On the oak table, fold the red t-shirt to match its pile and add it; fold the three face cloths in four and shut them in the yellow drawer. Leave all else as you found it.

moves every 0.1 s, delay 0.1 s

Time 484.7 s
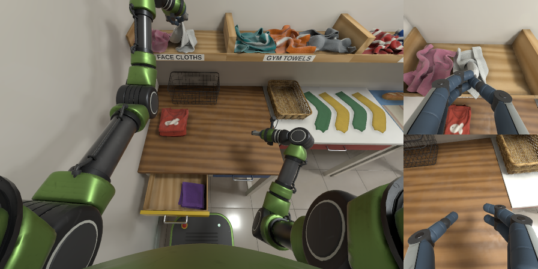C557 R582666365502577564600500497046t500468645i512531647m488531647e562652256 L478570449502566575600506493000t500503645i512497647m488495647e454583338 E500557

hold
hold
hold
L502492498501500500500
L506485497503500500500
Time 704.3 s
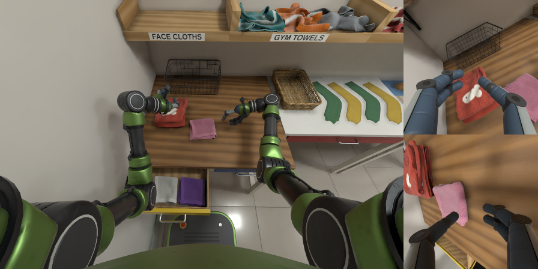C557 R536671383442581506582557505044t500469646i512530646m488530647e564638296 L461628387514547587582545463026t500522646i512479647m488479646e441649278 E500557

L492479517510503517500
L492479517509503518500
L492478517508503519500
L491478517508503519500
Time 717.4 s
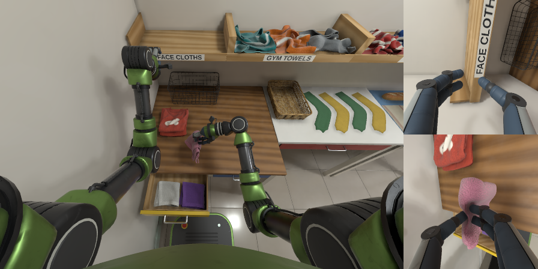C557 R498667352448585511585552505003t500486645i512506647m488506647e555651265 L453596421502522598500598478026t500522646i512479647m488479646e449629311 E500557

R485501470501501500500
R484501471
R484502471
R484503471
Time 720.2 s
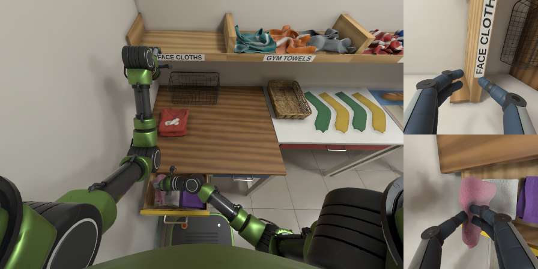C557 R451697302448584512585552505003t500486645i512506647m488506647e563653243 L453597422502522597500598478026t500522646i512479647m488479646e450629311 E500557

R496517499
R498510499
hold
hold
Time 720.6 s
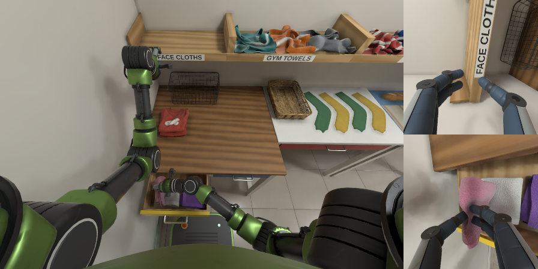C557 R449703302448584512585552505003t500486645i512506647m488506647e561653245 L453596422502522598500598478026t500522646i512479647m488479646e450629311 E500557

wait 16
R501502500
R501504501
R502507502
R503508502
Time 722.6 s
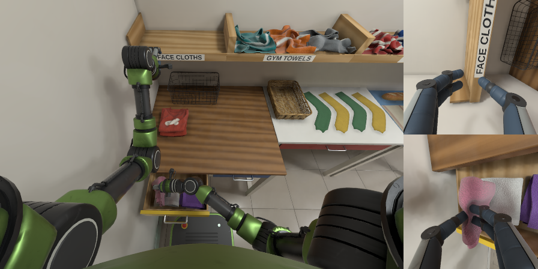C557 R449704303448584512585552505003t500486645i512506647m488506647e561653245 L453596422502522598500598478026t500522646i512479647m488479646e450629311 E500557

R506507502
R509506501
R512504500
R515504499
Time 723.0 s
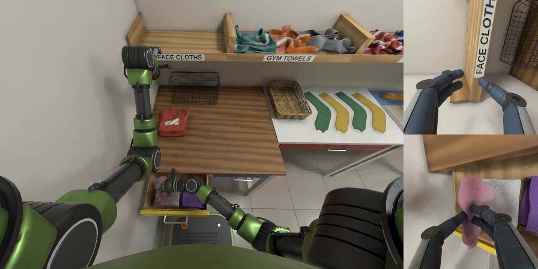C557 R451707304447584512585552505003t500486645i512506647m488506647e561653244 L453597422502522598500598478026t500522646i512479647m488479646e450629311 E500557

R516504499
R516504499
R514504499
R514505499
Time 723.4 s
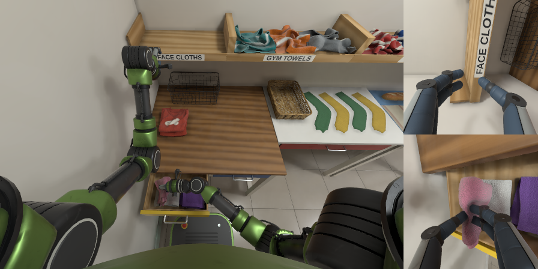C557 R456709304447584512585552505003t500486645i512506647m488506647e563652242 L453596422502522598500598478026t500522646i512479647m488479646e450629311 E500557

R514506498
R513506499
R513507499500500501500
R512508499
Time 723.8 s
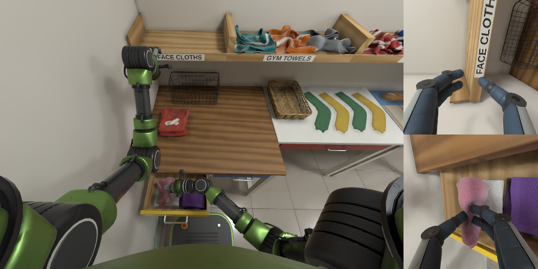C557 R461711304447584512585552505003t500486645i512506647m488506647e565652240 L453596422502522598500598478026t500522646i512479647m488479646e450629311 E500557

R511509499500500502500
R509508499
R507507499
R505505499
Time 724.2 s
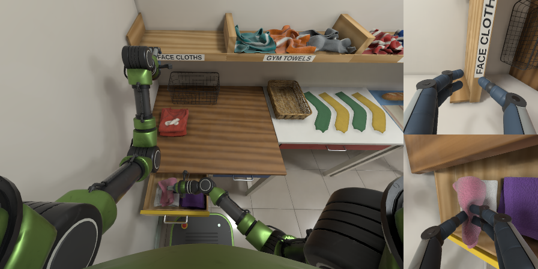C557 R464714303446583512584554505003t500486645i512506647m488506647e567652238 L453596422502522598500598478026t500522646i512479647m488479646e450629311 E500557

hold
R501501499
hold
hold
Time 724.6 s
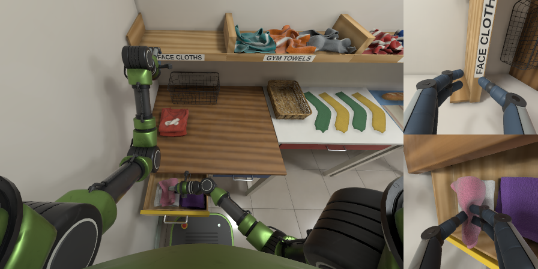C557 R466715303446583512584554505003t500486645i512506647m488506647e567652237 L453596422502522598500598478026t500522646i512479647m488479646e450629311 E500557

hold
R502501499501500501500
R504503499
R506505499500500502500
R507506499
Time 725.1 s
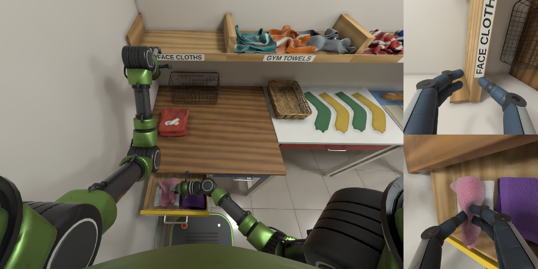C557 R466716303445583512584555506003t500486645i512506647m488506647e567652237 L453596422502522598500598478026t500522646i512479647m488479646e450629311 E500557

R509508499500500502500
R510510499500500502500
R511511499500500503500
R511510499500500503500
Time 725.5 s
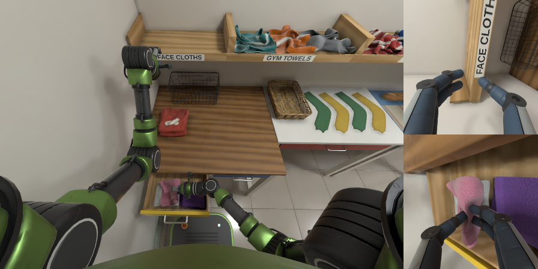C557 R469719303443581512582557506003t500486645i512506647m488506647e567652236 L453596422502522598500598478026t500522646i512479647m488479646e450629311 E500557

R511511499500500503500
R510511499501499502500
R510512500501499502500
R509511500500499503500
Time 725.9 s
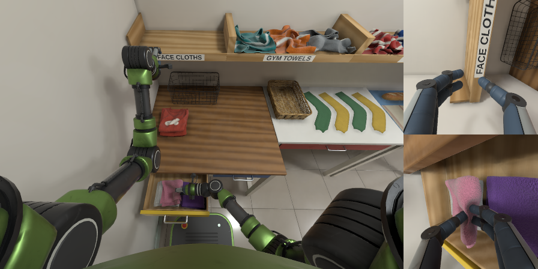C557 R473723303440579512580560506003t500486645i512506647m488506646e567652235 L453596422502522598500598478026t500522646i512479647m488479646e449629311 E500557

R508511500500500503500
R507510499500500503500
R506508499500500503500
R505506499
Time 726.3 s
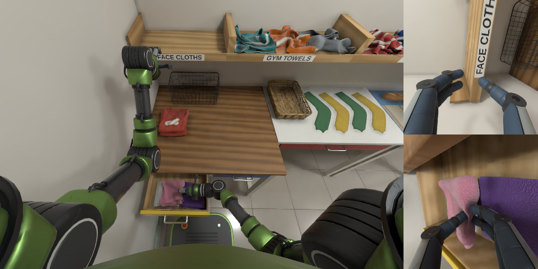C557 R476727303437577511578562507003t500486645i512506647m488506646e565652235 L453596422502522598500598478026t500522646i512479647m488479646e449629311 E500557

hold
R501501499500500501500
hold
hold
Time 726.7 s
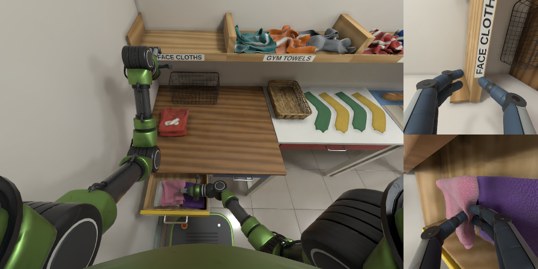C557 R477728303436576511577564507003t500486645i512506647m488506646e565652235 L453596422502522598500598478026t500522646i512479647m488479646e449629311 E500557

hold
hold
hold
R501500499
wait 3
R500501499t500531482i500475486m500476487
Rt500522488i500485491m500486492
R500501499t500503497i500504497m500504498
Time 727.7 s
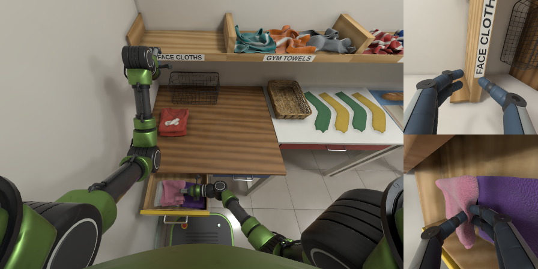C557 R477728303436576511577564507003t500486645i512506647m488506646e565652235 L453596422502522598500598478026t500522646i512479647m488479646e449629311 E500557

Rt500489500i500517499m500517500
R501500499500500499500t500487501i500519500m500519501
R502498500500500498500t500486501i500519500m500518501
R504497500501500496500t500493500i500509500m500509500
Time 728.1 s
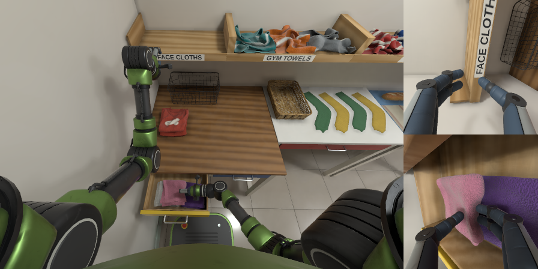C557 R477729303436576511577564507027t500477645i512521646m488521647e565652236 L453596422502522598500598478026t500522646i512479647m488479646e449629311 E500557

R506497499500501495500t500498500i500502500m500502500
R507496499500501494500t500501500
R508494499500501493500
R508490499500501491500m500499500
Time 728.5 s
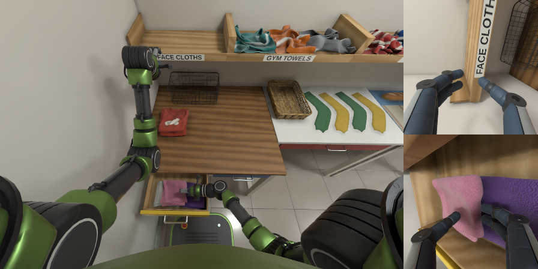C557 R479728303441580512581559506036t500473645i512526646m488526647e566651234 L453596422502522598500598478026t500522646i512479647m488479646e449629311 E500557

R507486499500501490500
R505480499500501489500
R504474500500502488500
R503470499500502488500
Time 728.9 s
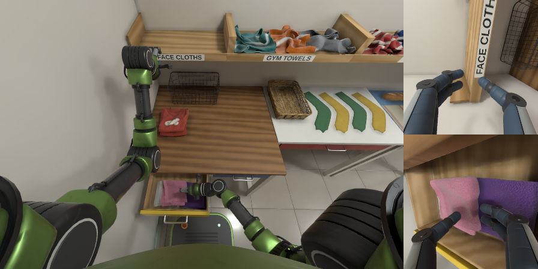C557 R482723303452587512587548505035t500474645i512525646m488526647e568651231 L453596422502522598500598478026t500522646i512479647m488479646e449629311 E500557

R503468499500502488500
R503470499500502490500
R503473500500502491500
R502481499500501493500
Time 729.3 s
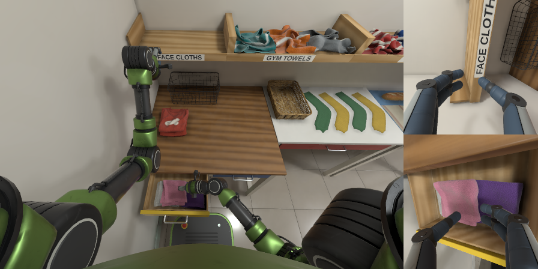C557 R483712303464592513593536503035t500474645i512525646m488526647e571650229 L453596422502522598500598478026t500522646i512479647m488479646e449629311 E500557

R501487499500500495500
R500494499
R499497499500500499500
hold
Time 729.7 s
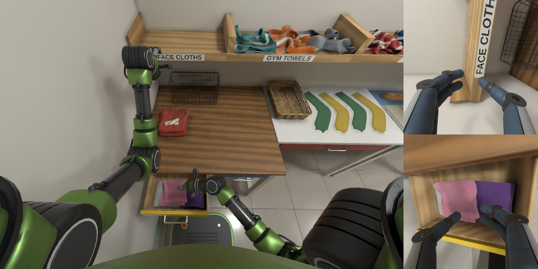C557 R483708303470594513595530502035t500474645i512525646m488526647e572650230 L453596422502522598500598478026t500522646i512479647m488479646e449629311 E500557

hold
hold
R501498497502498499500t500504500i500496500m500496500
R502496494504496498500t500511500i500489500m500488500
R503493490506493497500t500508498i500495499m500494499
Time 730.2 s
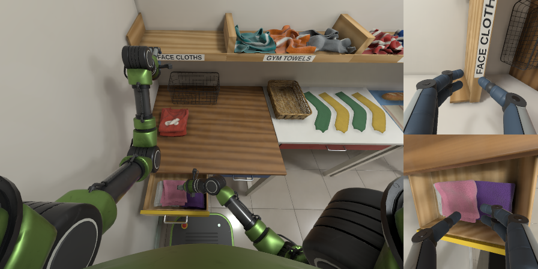C557 R483708303470594514595530503034t500474645i512525646m488525647e572650230 L453596422502522598500598478026t500522646i512479647m488479646e449629311 E500557

R504492487509491496500t500502500i500498500m500498500
R504491484511488495500t500504500i500495500m500496500
R505491482512487495500t500510497i500491498m500491498
R505492480512486494500t500502500i500498500m500497500
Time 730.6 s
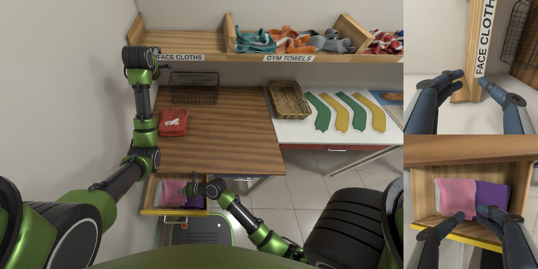C557 R485705299473594520596525515021t500481645i512519646m488519646e576649228 L453596422502522598500598478026t500522646i512479647m488479646e449629311 E500557

R505494479512486494500t500504499i500497499m500496499
R505496478513486494500t500511496i500491497m500491497
R505497478513486494500t500501500i500499500m500499500
R505497478513486494500t500507497i500494498m500494498
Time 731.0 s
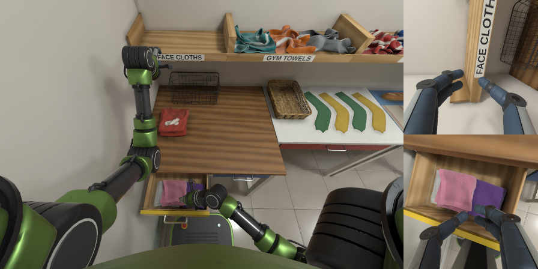C557 R486703292475592530593514534007t500488643i512513645m488512645e582647226 L453596422502522598500598478026t500522646i512479647m488479646e449629311 E500557

R505499477512486494500t500492503i500505502m500505502
R505501475512487493500t500494503i500504502m500505502
R506503473512488491500
R506504471513488491500
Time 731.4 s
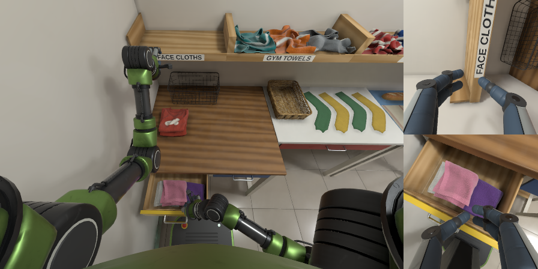C557 R488703285477589540586500551006t500488644i512512645m488511646e590645228 L453596422502522598500598478026t500522646i512479647m488479646e449629311 E500557

R506506470513488491500
R506508470513488491500
R505509471512488491500
R505511473512488490500
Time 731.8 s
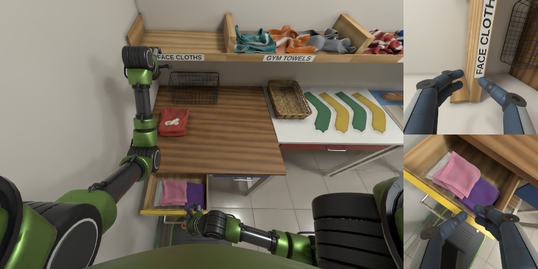C557 R490705275480584550577481561011t500486645i512514646m488514647e598643238 L453596422502522598500598478026t500522646i512479647m488479646e449629311 E500557

R504513475512488491500
R504517478510491493500
R504523480507493495500
R504531482505495496500
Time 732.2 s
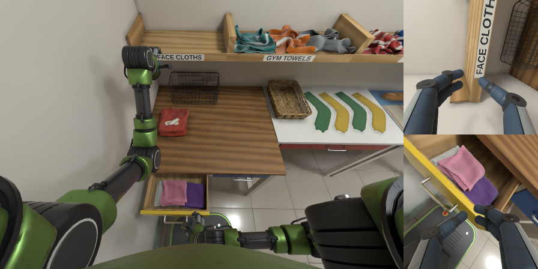C557 R492709266481578560565464567011t500485645i512514646m488514647e598643250 L453596422502522598500598478026t500522646i512479647m488479646e449629311 E500557

R504537483505496496500
R503541486505496496500
R502542490504496497500
R501538497502497498500
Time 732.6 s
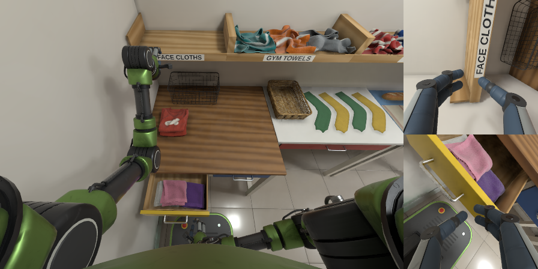C557 R493721261482575564559457568011t500485645i512514646m488514647e593645256 L453596422502522598500598478026t500522646i512479647m488479646e449629311 E500557

R501533503
R501525507
R501518508
R500510505500500500500
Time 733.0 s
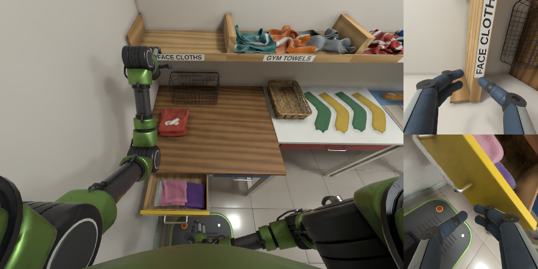C557 R494733261481574565557454568011t500485645i512514646m488514647e589647255 L453596422502522598500598478026t500522646i512479647m488479646e449629311 E500557

hold
hold
hold
R500500502
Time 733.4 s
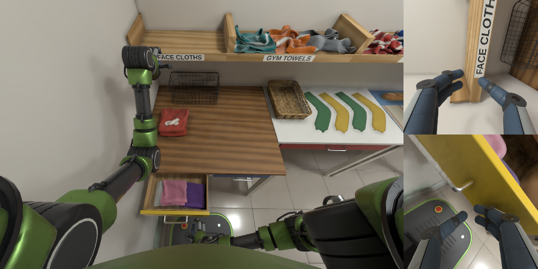C557 R493736263481574565557454568011t500485645i512514646m488514647e589647254 L453596422502522598500598478026t500522646i512479647m488479646e449629311 E500557

R500500506
R500500511502500500500
R501500515503500500500
R501500518504500500500
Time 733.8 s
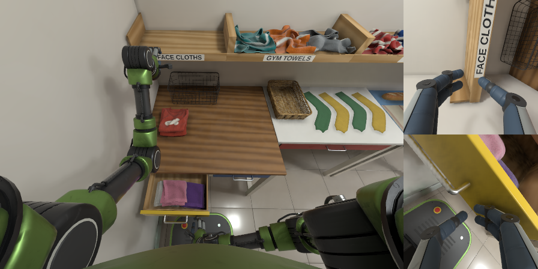C557 R494736266481573566557453568011t500485645i512514646m488514647e589647253 L453596422502522598500598478026t500522646i512479647m488479646e449629311 E500557

R500501521505500500500
R499502524506500500500i500507503
R499502525506500499500i500510504
R499502525505499499500i500511504
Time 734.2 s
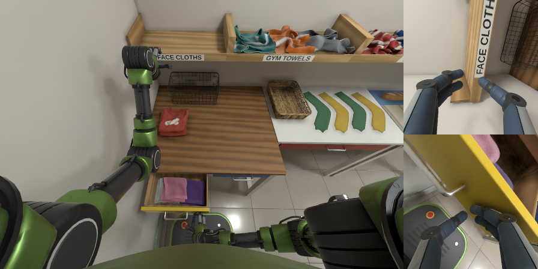C557 R488739270481569570557449565008t500485645i512507644m488514647e583650248 L446599419502522598500598478026t500522646i512479647m488479646e443632308 E500557

R499502525505499500500i500513504
R499502525506499500500i500514504
R499502524506500500500i500514504
R499502524507500500500i500515504
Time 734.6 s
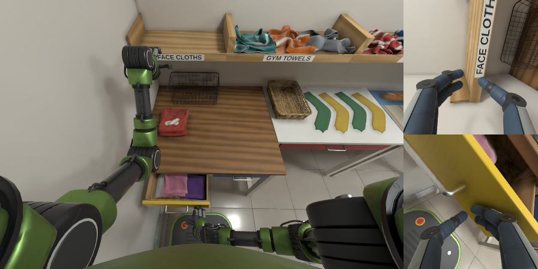C557 R487745277481563575556444561009t500485645i512508645m488514647e582655243 L446604418502522598500598478026t500522646i512479647m488479646e442636307 E500557

R499502525507500500500i500516504
R499502525507500499500i500517505
R500501525506500499500i500519505
R500501525506500500500i500519505
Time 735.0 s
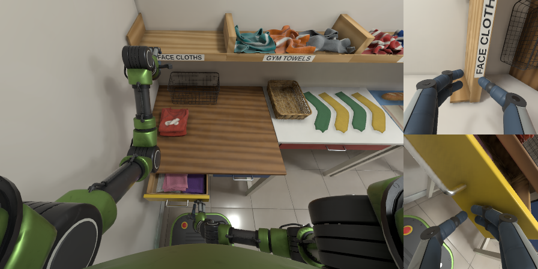C557 R488745285482557580556439556009t500485645i512509645m488514646e580656240 L446604418502522598500598478026t500522646i512479647m488479646e442636307 E500557

R500501525507500500500i500520505
R499501525507500500500i500522506
R499501525507500500500i500523506
R499501525507500500500i500524506
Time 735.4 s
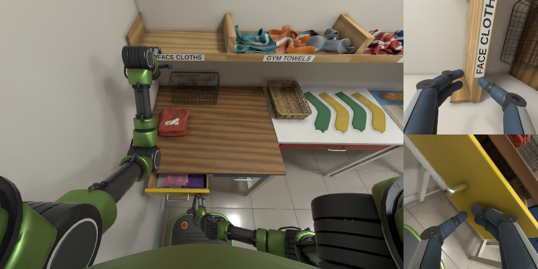C557 R488745293481550584556435551009t500485645i512509644m488513646e577657238 L446604418502522598500598478026t500522646i512479647m488479646e443636307 E500557

R500501526507500500500i500524506
R500500526507501500500i500525506m500502501
R500500526506501500500i500525506
R500500525506501500500i500526506
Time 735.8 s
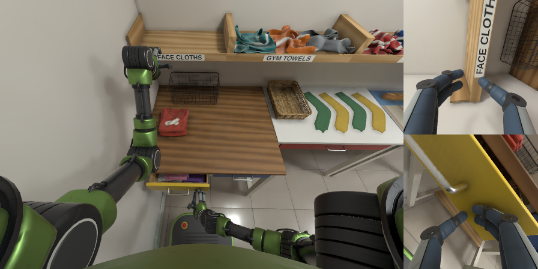C557 R495738305482543588556430545009t500485645i512510645m488513646e580650240 L453596422502522598500598478026t500522646i512479647m488479646e450628311 E500557

R500500525506500500500i500526506m500503501
R500500526506500500500i500526506
R500500526506501501500i500527506
R499500525505501501500
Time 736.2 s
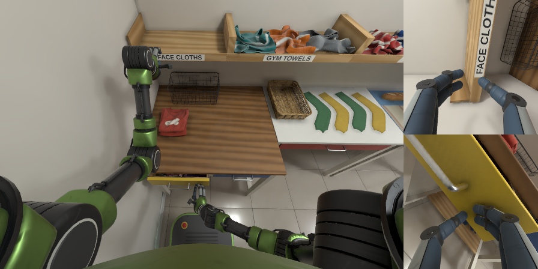C557 R495738313482537591555427541010t500485645i512512646m488513646e575651239 L453596422502522598500598478026t500522646i512479647m488479646e450628311 E500557

R499499522504501500500i500527506m500503501
R499499519m500503501
R500498515502501500500
R499499510i500526505
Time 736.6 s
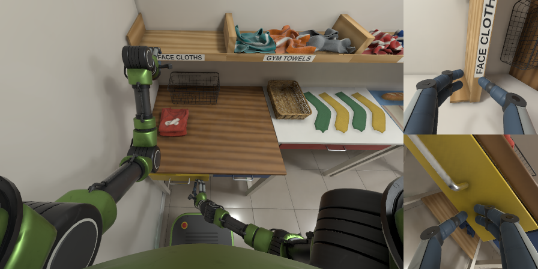C557 R495739320482533593555425537012t500485645i512514647m488515647e571651239 L453596422502522598500598478026t500522646i512479647m488479646e450628311 E500557

hold
R499499504
hold
Rm500500501
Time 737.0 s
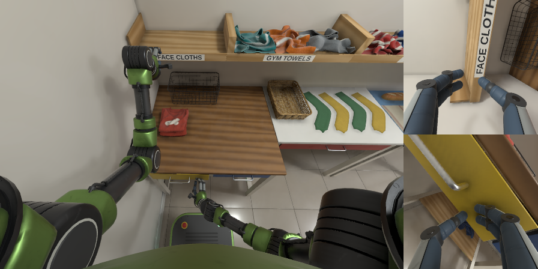C557 R495739321482532593555425536013t500485645i512515647m488515647e570652239 L453596422502522598500598478026t500522646i512479647m488479646e450629311 E500557

Ri500524505
R499499505
R499499508501500501500m500499500
R499499510
R499498511i500523504m500500499
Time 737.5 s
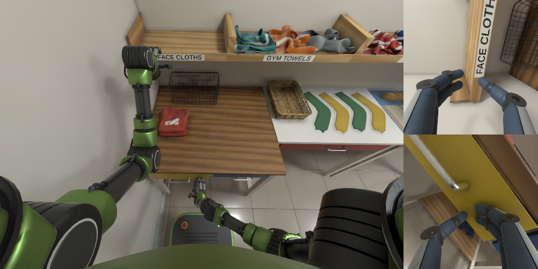C557 R495739322482532593555425536013t500485645i512515647m488515648e570652240 L453596422502522598500598478026t500522646i512479647m488479646e450629311 E500557

R499498511m500500499
R499498511i500522504m500500499
R499499511
R498499510
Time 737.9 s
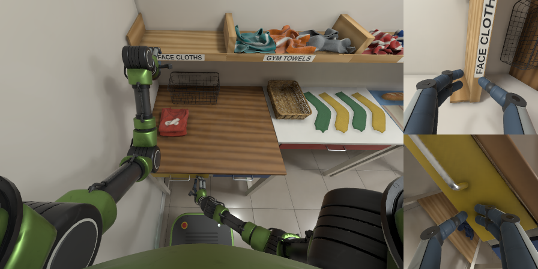C557 R496738325482531593555425536012t500485645i512515647m488514647e568652240 L453596422502522598500598478026t500522646i512479647m488479646e450628311 E500557

R499499508
R499498506i500521504
hold
R498499505i500521505
